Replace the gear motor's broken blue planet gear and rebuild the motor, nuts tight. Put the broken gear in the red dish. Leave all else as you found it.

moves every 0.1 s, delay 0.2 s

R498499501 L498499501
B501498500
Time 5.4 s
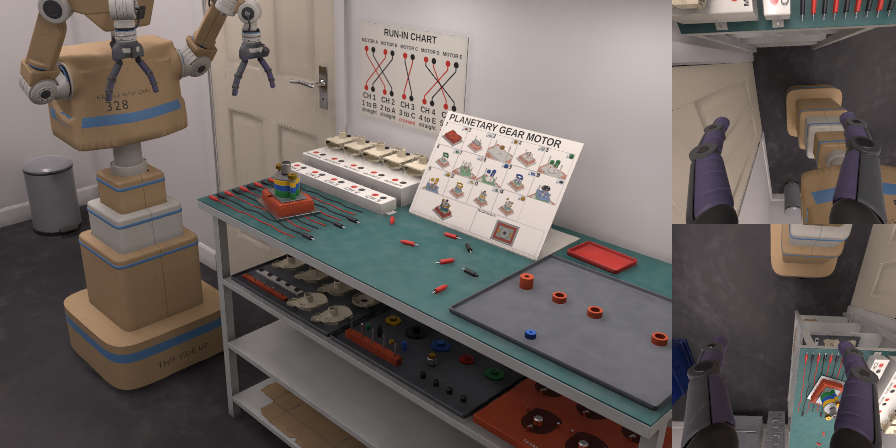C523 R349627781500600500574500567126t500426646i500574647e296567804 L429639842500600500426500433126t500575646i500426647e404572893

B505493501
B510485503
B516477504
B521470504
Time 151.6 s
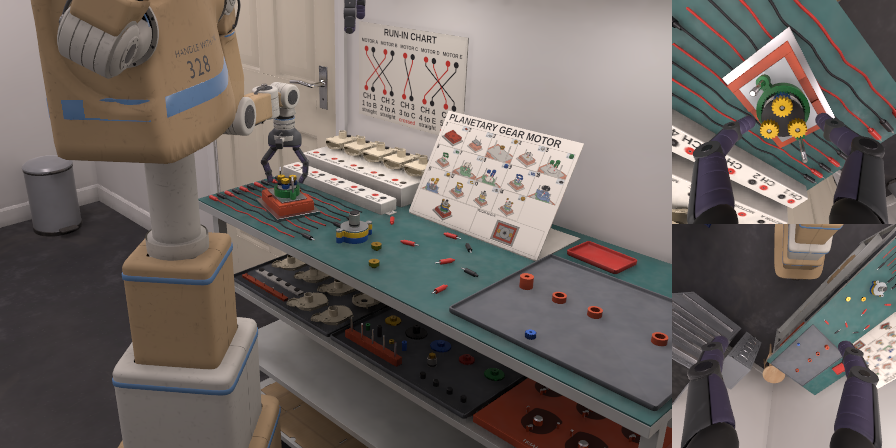C523 R505543548500600500513500599126t500426646i500574647e448484535 L460680742500600500400500509067t500544646i500460647e434617680

hold
hold
Li500497500
hold
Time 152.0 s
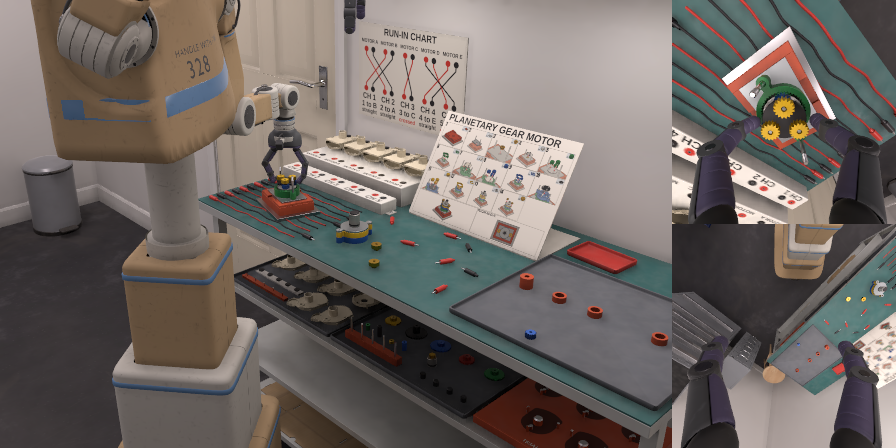C523 R505543548500600500513500599126t500426646i500574647e448484535 L460681742500600500400500509061t500540646i500462646e434617680

L499498499500501500500t500494500i500506500
Lt500488500i500512500
L499498498t500492500i500508500
L498498498i500506499
Lt500498499i500505499
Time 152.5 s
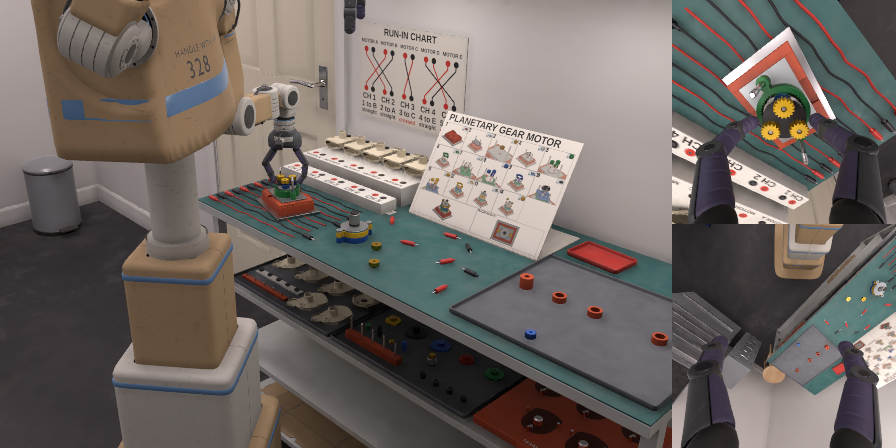C523 R505543548500600500513500599126t500426646i500574647e448484535 L460681741500600500401500510059t500538646i500462646e434617680

Lt500496499i500506499
Li500505500
hold
L499498499
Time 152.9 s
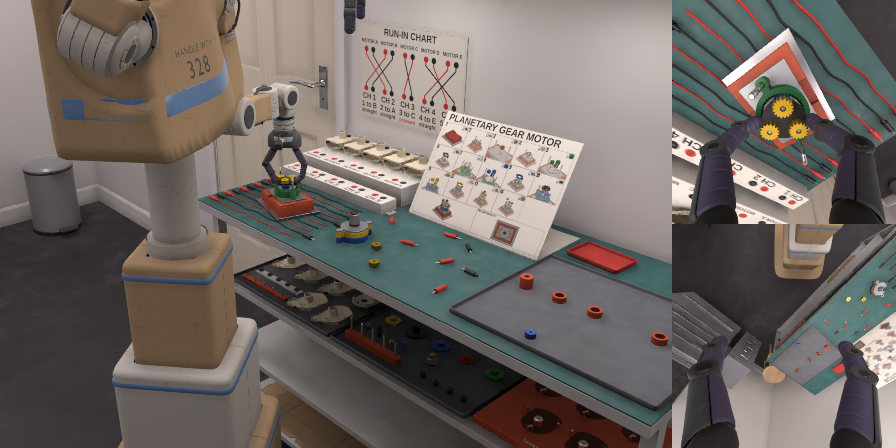C523 R505543548500600500513500599126t500426646i500574647e448484535 L460681741500600500401500510048t500533646i500468646e434617679

L499493499t500497500i500505499
L499487498
L499482499
L499480499
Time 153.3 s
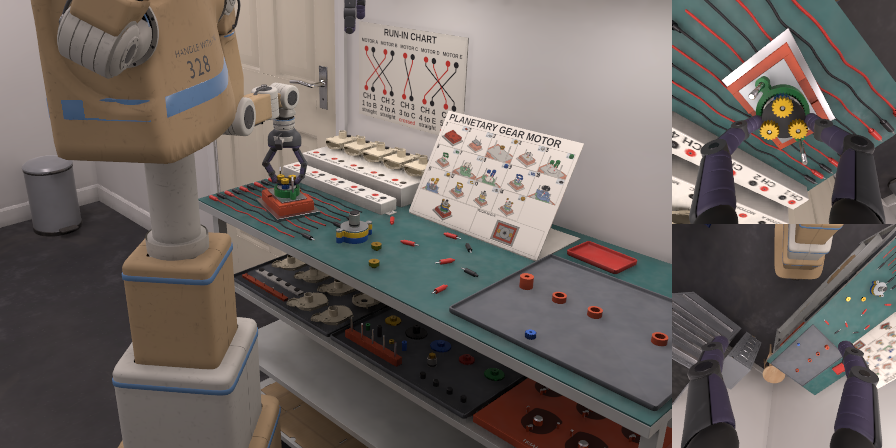C523 R505543548500600500513500599126t500426646i500574647e448484535 L460680741500600500401500510048t500532646i500468647e434617679

L499476499
L499473498
L501479494499500500500
L505488488
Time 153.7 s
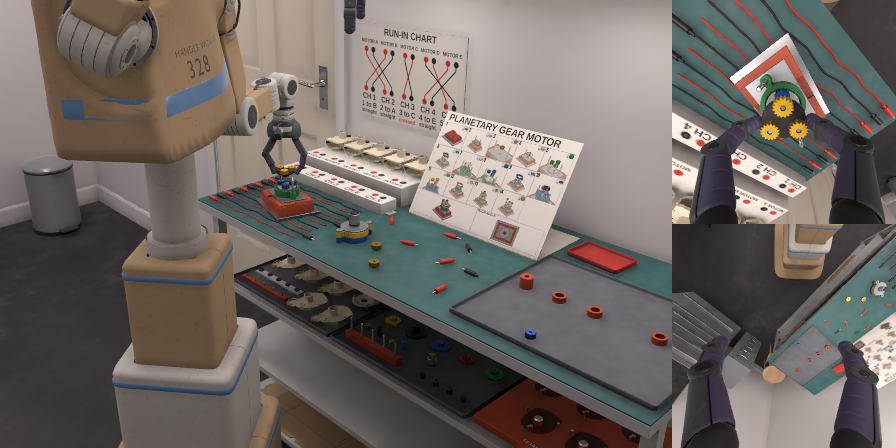C523 R505543548500600500513500599126t500426646i500574647e448484535 L460672741500600501401500510048t500533646i500468647e436617678

L510494479500501500500
L514498470500502500500
L519501460500504500500
L523503452500505500500e497502470
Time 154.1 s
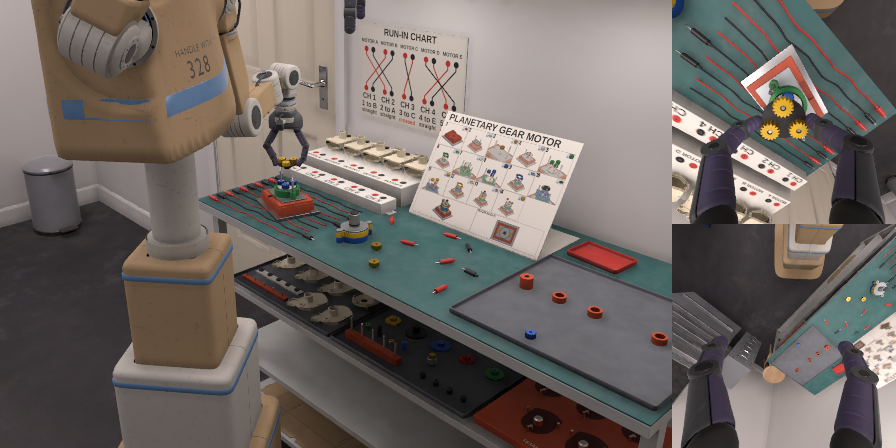C523 R505543548500600500513500599126t500426646i500574647e448484535 L463666736500600500401500511048t500533646i500468647e438618675

L525505448499506500500e494501470
L525506447499507499500e490500475
L526508446499508499500e486500480
L525509447500508499500e487500487
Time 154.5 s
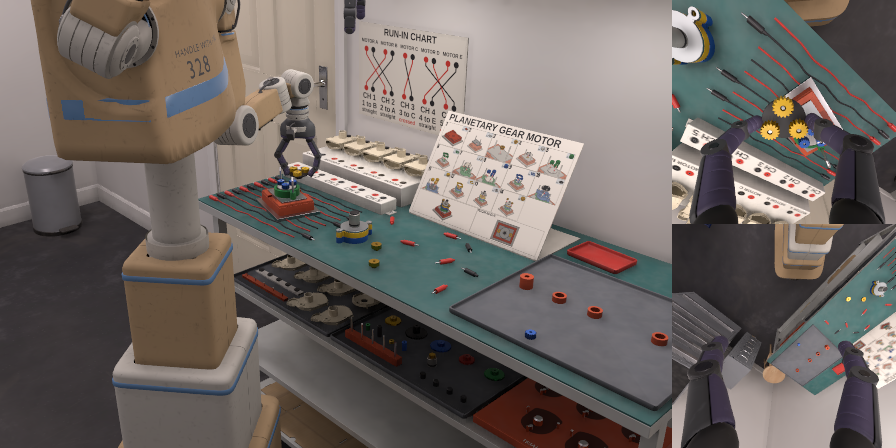C523 R505543548500600500513500599126t500426646i500574647e448484535 L472668718500600501402499517048t500533646i500468647e436619663

L525510447499507500500e488500494
L526511446499508500500e491500500
L526512446499508499500
L525514447499507499500
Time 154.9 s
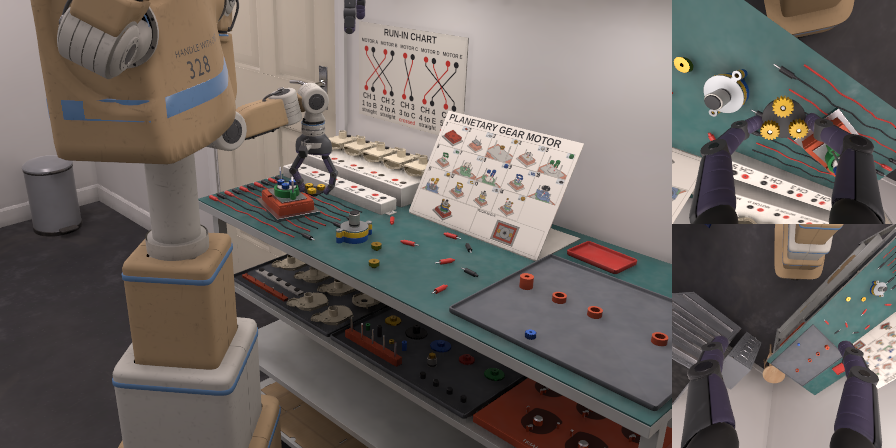C523 R505543548500600500513500599126t500426646i500574647e448485535 L483672695499600501404499528048t500533646i500468647e429619657

L524520451499507499500
L521527457499506499500
L515532469499505499500
L508532483499504499500
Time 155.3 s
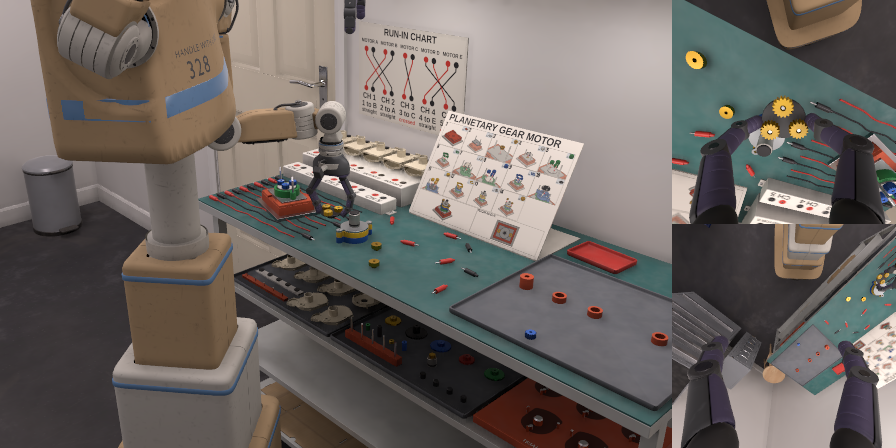C523 R505543548500600500513500599126t500426646i500574647e448484535 L493677676499600501407499537048t500533646i500468647e429619661

L503526493
L500518499
L499509501
hold
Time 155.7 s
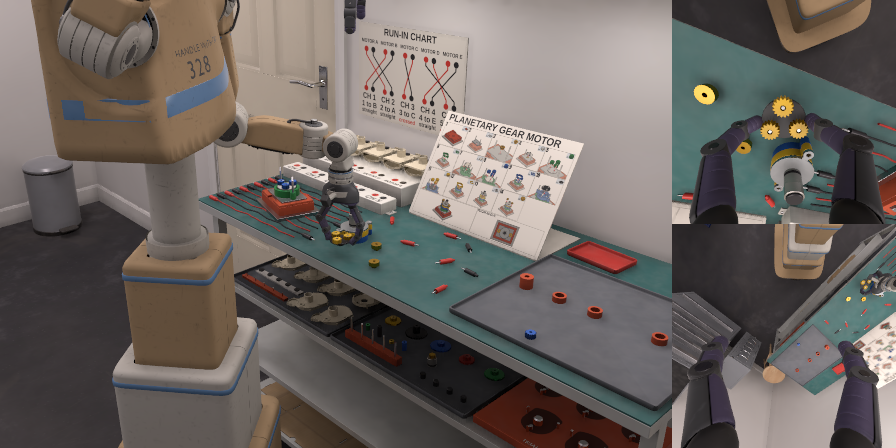C523 R505543548500600500513500599126t500426646i500574647e448484535 L498692664499600501410499543048t500533646i500468647e433619669

hold
hold
L501500501
L502502503
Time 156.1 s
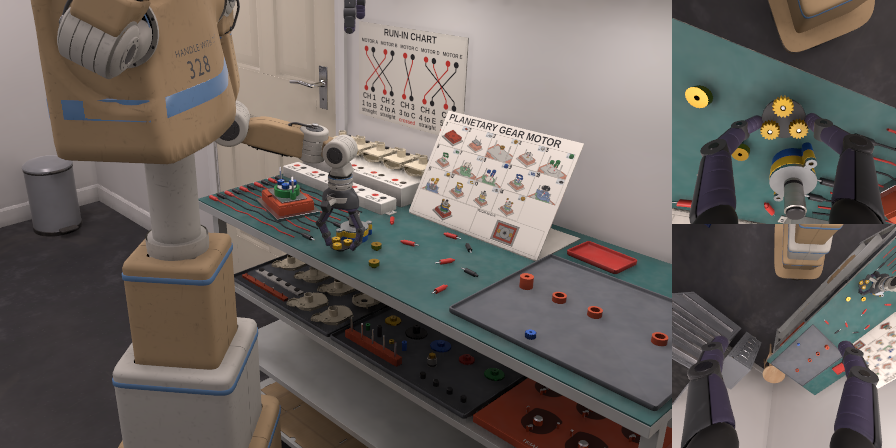C523 R505543548500600500513500599126t500426646i500574647e448484535 L498694664500600500410500543048t500533646i500468647e433619670

L502504502
L500506501
L499506500
L499504500
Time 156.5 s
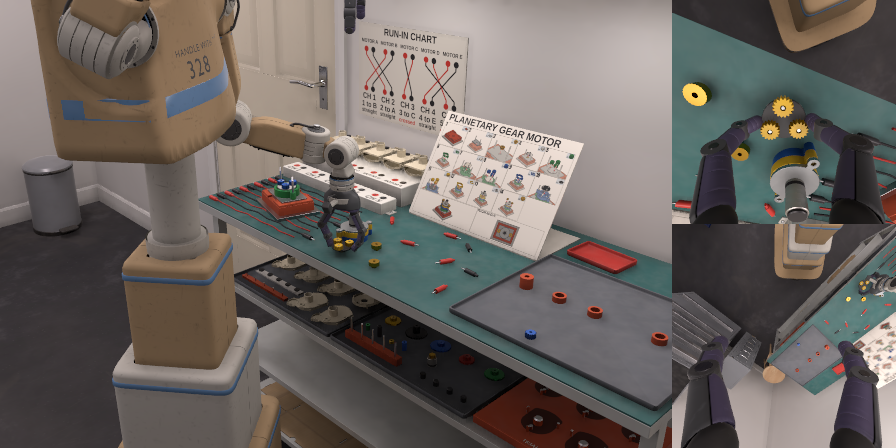C523 R505543548500600500513500599126t500426646i500574647e448484535 L499696665500600500410500543048t500533646i500468647e434619670

hold
L498500499
hold
hold
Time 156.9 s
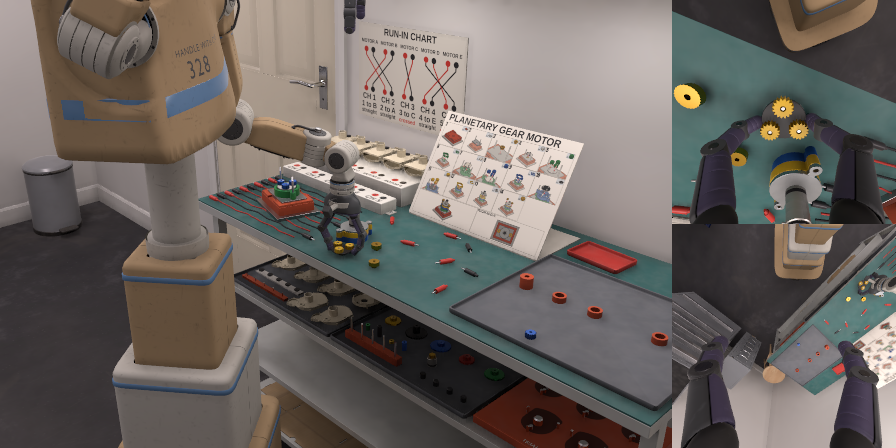C523 R505543548500600500513500599126t500426646i500574647e448484535 L499698665500600500410500543048t500532646i500468646e435619671

L499499499i500503500
L499498499t500499500i500501500
Lt500501500i500499500
L499498499t500503500i500497500
L499491499t500505500i500495500
L499482500t500508500i500492500
L499474500
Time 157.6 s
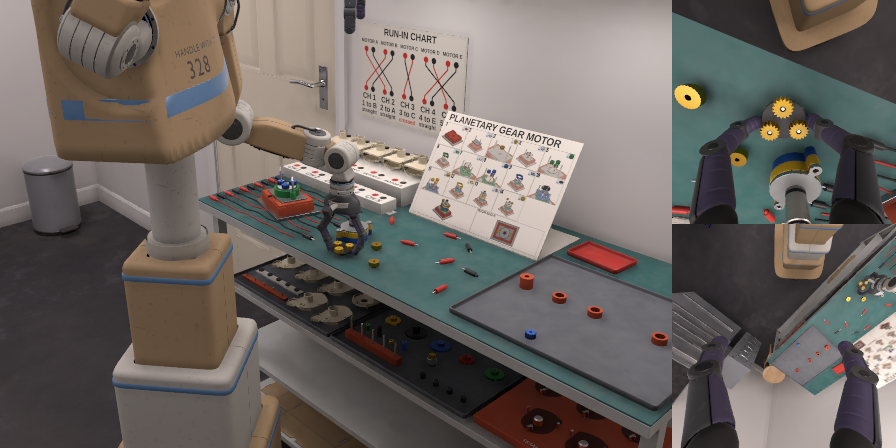C523 R505543548500600500513500599126t500426646i500574647e448484535 L499698665500600500410500543051t500534646i500467647e435619671

L499471500i500496500
L498474502t500501500
L496478505500499501500
L492477514500496501500
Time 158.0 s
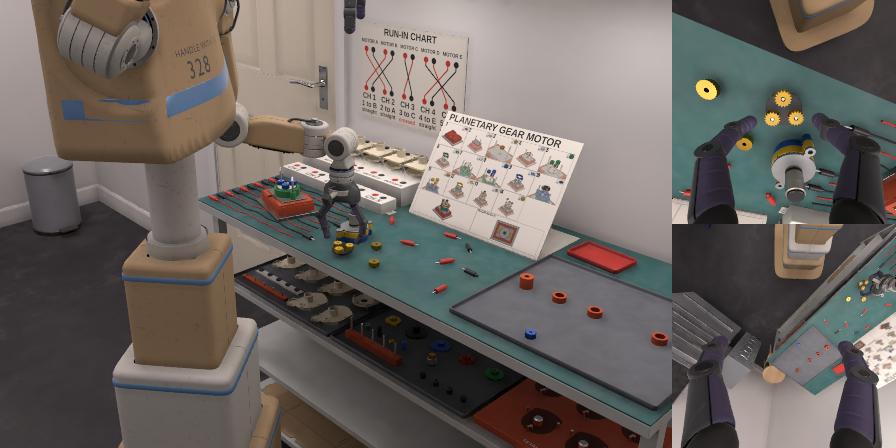C523 R505543548500600500513500599126t500426646i500574647e448484535 L499689665501600500410501543065t500541646i500459647e433619667

L487475525500492500500
L479478538500488500500
L472482549500484501500
L470485554501481501500
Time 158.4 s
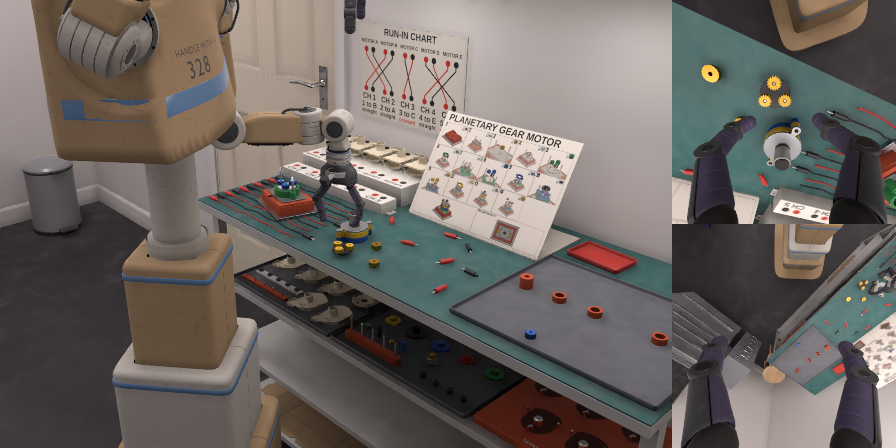C523 R505543548500600500513500599126t500426646i500574647e448484535 L497679671500600499408501538066t500542646i500459647e430619661

L471486555501479500500
L471486556501477500500
L470486557501476501500
L470489557501477501500
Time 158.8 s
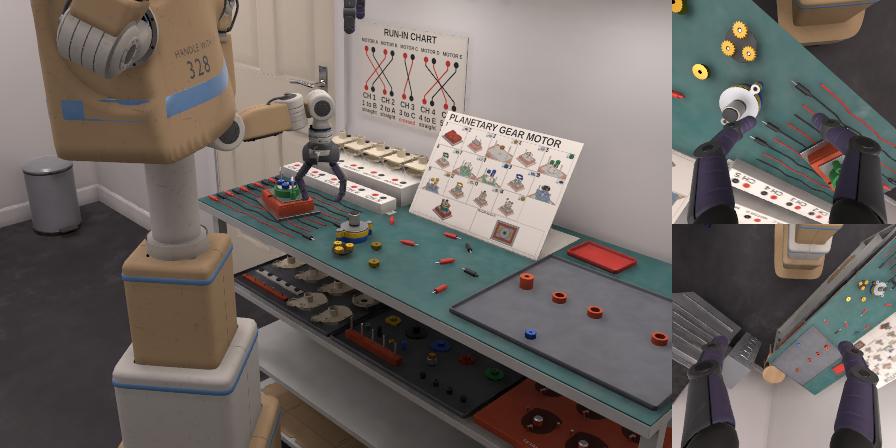C523 R505543548500600500513500599126t500426646i500574647e448484535 L485673693501600499401501513066t500542646i500459647e430619656

L470491558502477501500
L470494558502478501500
L471496557501480500500
L474497550501485500500
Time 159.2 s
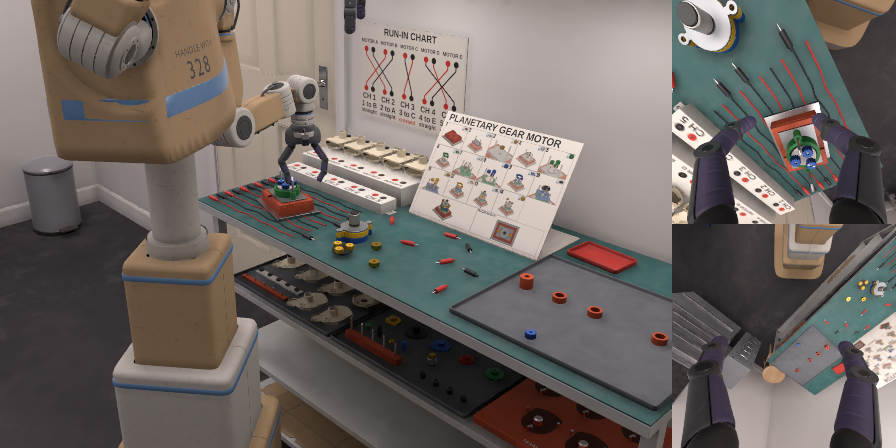C523 R505543548500600500513500599126t500426646i500574647e448484535 L473669717500600499402500480066t500542646i500459647e435619663

L478497543501488500500
L484498530501492501500
L489498519
L494498509502498500500
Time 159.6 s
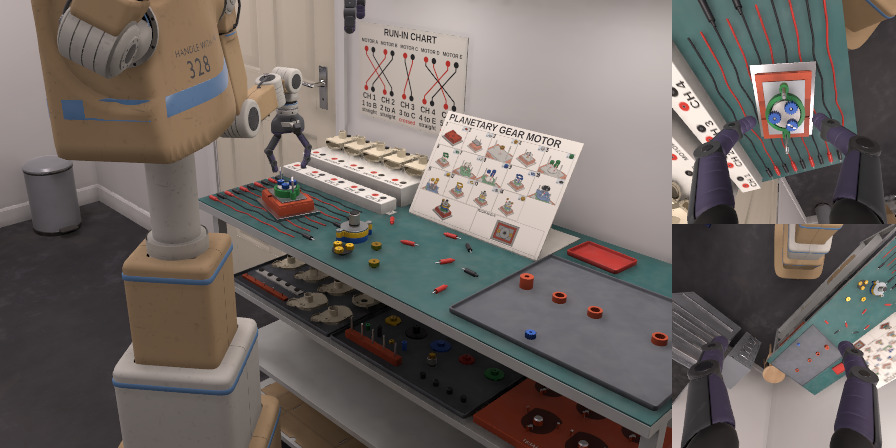C523 R505543548500600500513500599126t500426646i500574647e448484535 L462669738500600498409500458066t500542646i500459647e437618677

L497498503
L499498500501500500500
L499499500
hold
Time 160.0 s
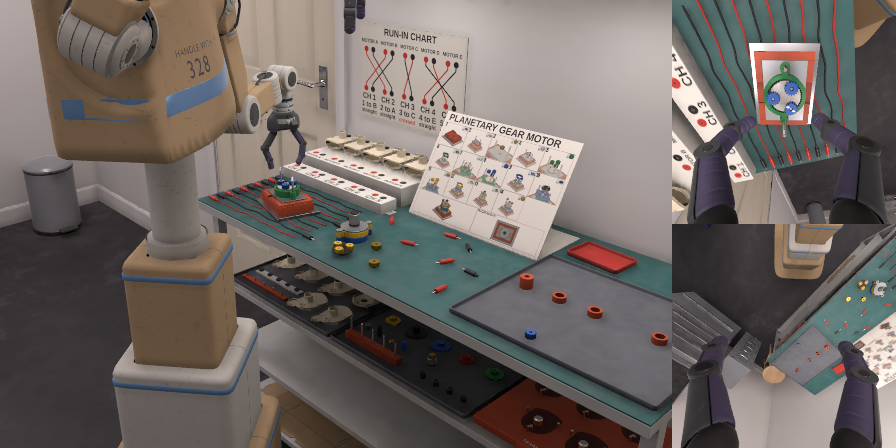C523 R505543548500600500513500599126t500426646i500574647e448484535 L460669744500600500411500453066t500542646i500459647e437617681

hold
hold
L496499499500487500500t500494500i500506500
L493501499500474500500t500488500i500512500
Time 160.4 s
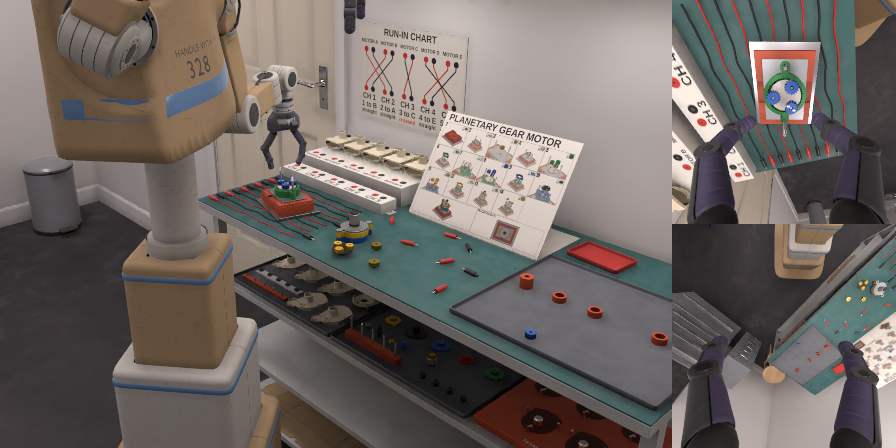C523 R505543548500600500513500599126t500426646i500574647e448484535 L460669744500600500411500454066t500542646i500459647e437617681

L491501499500467499500t500488500i500512500
L492502498500469499500t500488500i500512500
L495505498500480500500t500498499i500503499
L497508499t500496499i500506499
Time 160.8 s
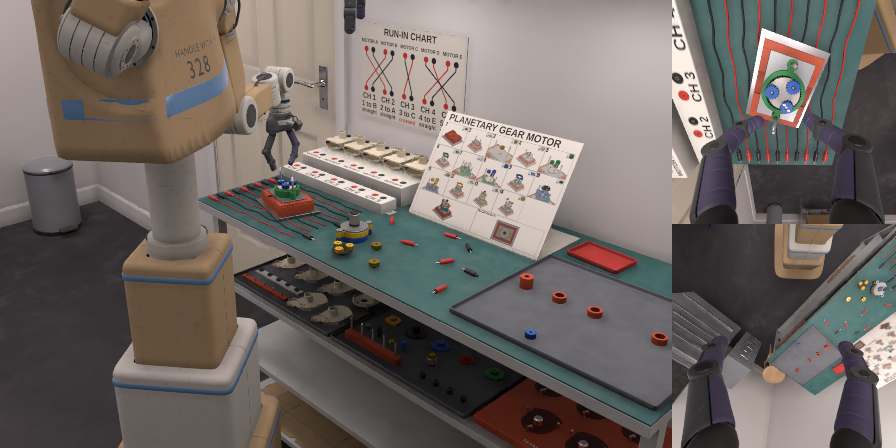C523 R505543548500600500513500599126t500426646i500574647e448484535 L457670744500600500433500426043t500530646i500470647e435617680

L498509500t500499500i500501500
L499508499t500495500i500505500
L499508499
L499509499t500499500i500502500
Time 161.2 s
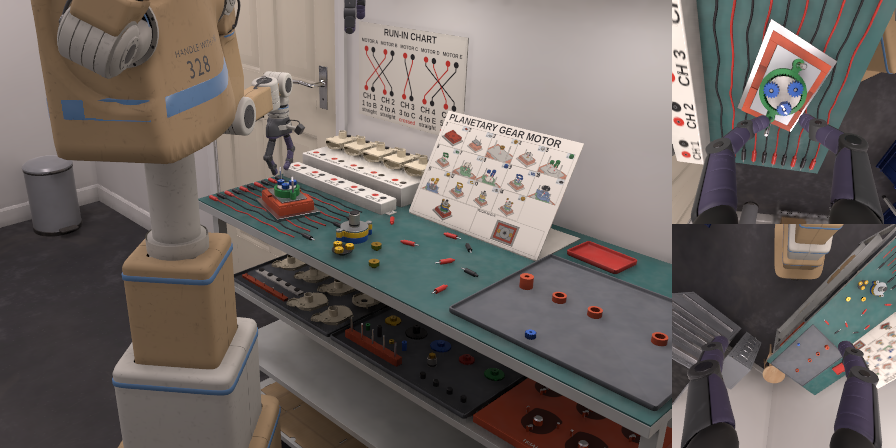C523 R505543548500600500513500599126t500426646i500574647e448484535 L456674744500600499443500418034t500525646i500475646e434617680

L499509499t500498499i500504499
L499509499t500501501i500500501
L499509499t500501501
L499508499
